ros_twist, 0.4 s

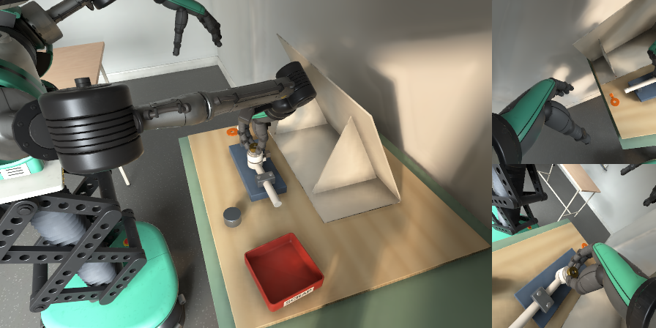R 518 -303 96, 0 0 -100, -20 98 0, 18, tips 16 32 124, 23 64 125, 6 66 125, -10 43 56, -22 42 51. L 495 -41 261, 0 0 -100, -100 0 0, 96, tips 15 12 123, 21 -106 124, 4 -106 125, -13 -107 122, -28 -104 102. Camera 268 -786 533, 31 67 -67, 89 -46 -5

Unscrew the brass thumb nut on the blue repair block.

right_twist: {linear: {x: 0.001, y: -0.002, z: 0.002}, angular: {x: -0.02, y: 0.03, z: -0.17}}
right_gripper: {position: 0.016}
right_thumb: {thumb_x: 0.004, thumb_y: -0.022, thumb_z: 0.007}
right_index: {index_x: 0.002, index_y: 0.013, index_z: 0.004}
right_middle: {middle_x: 0.000, middle_y: 0.017, middle_z: 0.006}
right_ring: {ring_x: 0.000, ring_y: 0.000, ring_z: 0.000}
right_little: {little_x: 0.000, little_y: 0.000, little_z: 0.000}
left_twist: {linear: {x: 0.000, y: 0.000, z: 0.000}, angular: {x: 0.00, y: 0.00, z: 0.00}}
left_gripper: {position: 0.096}
left_thumb: {thumb_x: 0.000, thumb_y: 0.000, thumb_z: 0.000}
left_index: {index_x: 0.000, index_y: 0.000, index_z: 0.000}
left_middle: {middle_x: 0.000, middle_y: 0.000, middle_z: 0.000}
left_ring: {ring_x: 0.000, ring_y: 0.000, ring_z: 0.000}
left_little: {little_x: 0.000, little_y: 0.000, little_z: 0.000}
